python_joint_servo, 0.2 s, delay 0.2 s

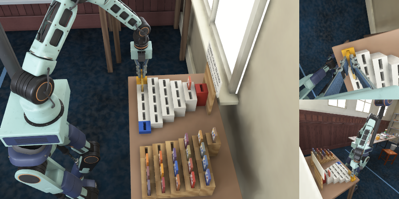R joints -55 44 -20 101 23 39 -68, 417 319 69, 0 0 -100, 100 -1 0, 8. Torso joints 389. Base. Camera 383 -730 1153, 4 63 -78, 100 -7 0
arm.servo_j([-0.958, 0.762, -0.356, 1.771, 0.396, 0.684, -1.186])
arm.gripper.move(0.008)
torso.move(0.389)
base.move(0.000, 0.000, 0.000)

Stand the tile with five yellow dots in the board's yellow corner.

arm.servo_j([-0.950, 0.775, -0.347, 1.771, 0.401, 0.667, -1.190])
arm.gripper.move(0.000)
